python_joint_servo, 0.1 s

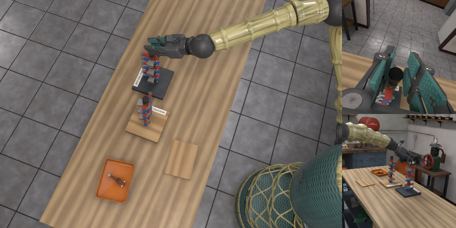R joints 143 30 38 93 -105 -36 -107, 968 -217 302, 87 -1 -50, -1 -100 1, 25. Torso joints 482. Camera 689 436 1364, 9 -36 -93, -94 -35 4
arm.servo_j([2.494, 0.531, 0.665, 1.626, -1.837, -0.631, -1.860])
arm.gripper.move(0.025)
torso.move(0.482)

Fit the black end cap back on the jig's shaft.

arm.servo_j([2.487, 0.530, 0.658, 1.635, -1.864, -0.624, -1.832])
arm.gripper.move(0.000)
